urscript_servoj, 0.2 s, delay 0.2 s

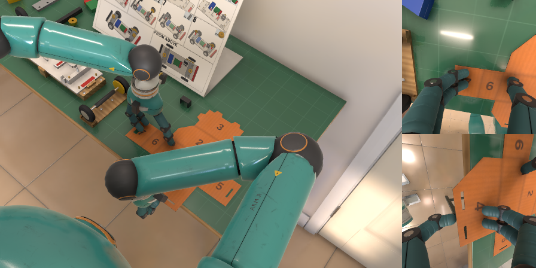R joints 107 35 -91 131 58 -96 136, 370 -38 -6, 40 -10 -91, 88 -21 41, 40, tips 0 -29 130, 12 28 131, -12 28 131. L joints 109 47 -84 96 -90 82 -26, 505 80 18, -1 6 -100, -15 -99 -6, 69, tips 0 78 144, 12 -8 146, -12 -8 146. Torso joints 400. Base. Camera 13 -244 869, 52 18 -84, 40 -92 5
servoj([1.8647, 0.6157, -1.5895, 2.2948, 1.0154, -1.6746, 2.3668]) # right
rq_move(175) # right
set_thumb([0.000, -0.029, 0.130]) # right
set_index([0.012, 0.028, 0.131]) # right
set_middle([-0.012, 0.028, 0.131]) # right
servoj([1.8968, 0.8191, -1.4684, 1.6687, -1.5670, 1.4364, -0.4623]) # left
rq_move(116) # left
set_thumb([0.000, 0.078, 0.144]) # left
set_index([0.012, -0.008, 0.146]) # left
set_middle([-0.012, -0.008, 0.146]) # left
set_torso([0.400])
set_base([0.000, 0.000, 0.0000])

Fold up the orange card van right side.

servoj([1.8795, 0.6508, -1.5644, 2.2848, 1.0385, -1.6616, 2.3217]) # right
rq_move(174) # right
set_thumb([0.000, -0.029, 0.129]) # right
set_index([0.012, 0.028, 0.130]) # right
set_middle([-0.012, 0.028, 0.130]) # right
servoj([1.8974, 0.8011, -1.4827, 1.6586, -1.5755, 1.4472, -0.4585]) # left
rq_move(122) # left
set_thumb([0.000, 0.075, 0.145]) # left
set_index([0.012, -0.008, 0.147]) # left
set_middle([-0.012, -0.008, 0.147]) # left
set_base([0.000, 0.000, -0.0002])
